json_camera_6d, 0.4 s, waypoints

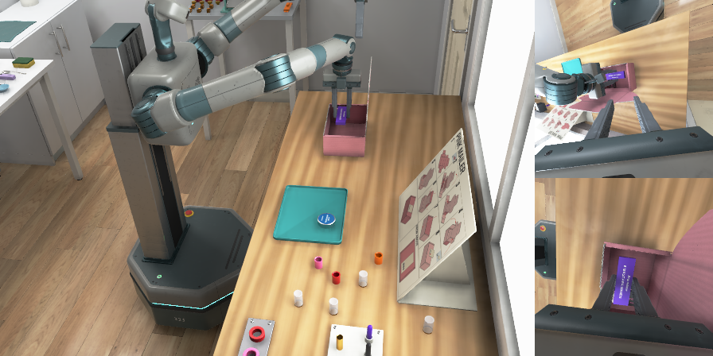R 268 -232 1962, 7 80 60, 98 5 -19, 35. L 327 -513 1945, -2 99 17, 20 -16 97, 46. Base. Camera 1104, -8 -79 -60
{"right": {"position": [0.268, -0.232, 1.962], "rotation": [0.186, -0.598, 0.779, 0.980, 0.053, -0.193], "gripper": 0.035}, "left": {"position": [0.327, -0.513, 1.945], "rotation": [-0.980, -0.050, 0.191, 0.197, -0.163, 0.967], "gripper": 0.046}, "base": [0.000, 0.000, 0.000]}

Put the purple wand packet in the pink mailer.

{"right": {"position": [0.274, -0.179, 2.005], "rotation": [0.185, -0.603, 0.776, 0.980, 0.049, -0.195], "gripper": 0.030}, "left": {"position": [0.327, -0.513, 1.944], "rotation": [-0.980, -0.050, 0.191, 0.197, -0.164, 0.967], "gripper": 0.046}, "base": [0.000, 0.000, 0.000]}
